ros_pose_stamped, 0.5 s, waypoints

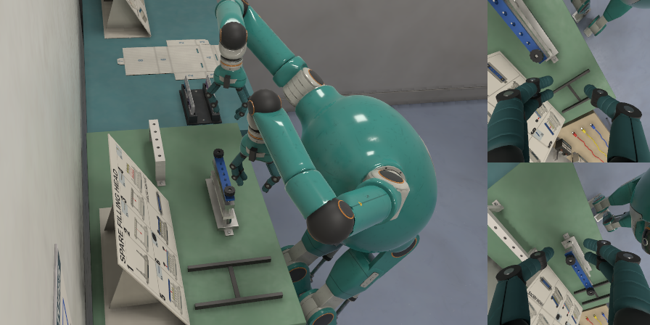R 342 -201 224, 1 1 -100, -84 55 0, 45, tips 0 -31 145, 12 30 146, -12 32 147. L 378 100 224, 0 -1 -100, -70 72 -1, 46, tips 0 32 145, 12 -31 147, -12 -31 147. Base. Camera 856 1053 1202, -32 -69 -65, -93 35 8
right_pose: {position: {x: 0.3415, y: -0.2009, z: 0.2243}, orientation: {x: -0.474, y: 0.880, z: 0.003, w: 0.005}}
right_gripper: {position: 0.0449}
right_thumb: {thumb_x: 0.0000, thumb_y: -0.0312, thumb_z: 0.1450}
right_index: {index_x: 0.0115, index_y: 0.0297, index_z: 0.1464}
right_middle: {middle_x: -0.0115, middle_y: 0.0318, middle_z: 0.1467}
left_pose: {position: {x: 0.3781, y: 0.0998, z: 0.2243}, orientation: {x: 0.377, y: -0.926, z: 0.005, w: 0.002}}
left_gripper: {position: 0.0459}
left_thumb: {thumb_x: 0.0000, thumb_y: 0.0319, thumb_z: 0.1451}
left_index: {index_x: 0.0115, index_y: -0.0311, index_z: 0.1465}
left_middle: {middle_x: -0.0115, middle_y: -0.0312, middle_z: 0.1466}
base: {forward: 0.0000, left: 0.0000, turn_left: 0.000}

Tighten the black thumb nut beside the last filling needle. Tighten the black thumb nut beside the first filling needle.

right_pose: {position: {x: 0.3361, y: -0.2092, z: 0.2272}, orientation: {x: -0.475, y: 0.880, z: 0.002, w: 0.001}}
right_gripper: {position: 0.0455}
right_thumb: {thumb_x: 0.0000, thumb_y: -0.0322, thumb_z: 0.1450}
right_index: {index_x: 0.0115, index_y: 0.0303, index_z: 0.1465}
right_middle: {middle_x: -0.0115, middle_y: 0.0313, middle_z: 0.1467}
left_pose: {position: {x: 0.3757, y: 0.1087, z: 0.2275}, orientation: {x: 0.377, y: -0.926, z: 0.001, w: 0.004}}
left_gripper: {position: 0.0463}
left_thumb: {thumb_x: 0.0000, thumb_y: 0.0325, thumb_z: 0.1451}
left_index: {index_x: 0.0115, index_y: -0.0314, index_z: 0.1465}
left_middle: {middle_x: -0.0115, middle_y: -0.0311, middle_z: 0.1466}
base: {forward: -0.0001, left: 0.0000, turn_left: 0.000}
